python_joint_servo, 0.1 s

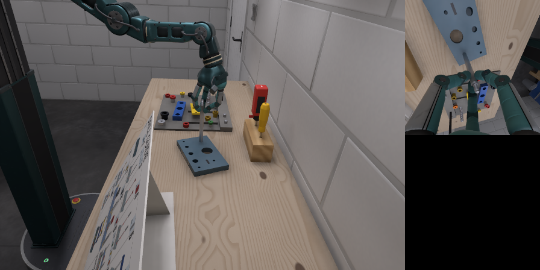R joints 16 52 40 -7 -68 -164, 619 -160 160, -22 13 -97, -82 50 26, 10, tips 0 -13 153, 12 7 153, -12 7 153. Torso joints 831. Base. Camera 566 -1008 547, 6 86 -51, 100 -4 4
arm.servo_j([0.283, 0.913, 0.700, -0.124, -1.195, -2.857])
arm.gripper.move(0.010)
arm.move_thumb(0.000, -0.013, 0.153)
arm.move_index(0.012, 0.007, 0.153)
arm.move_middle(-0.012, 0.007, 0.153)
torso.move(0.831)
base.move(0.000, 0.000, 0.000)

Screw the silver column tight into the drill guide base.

arm.servo_j([0.282, 0.913, 0.701, -0.139, -1.200, -2.820])
arm.gripper.move(0.000)
arm.move_thumb(0.000, -0.002, 0.147)
arm.move_index(-0.003, -0.002, 0.144)
arm.move_middle(0.003, -0.002, 0.144)
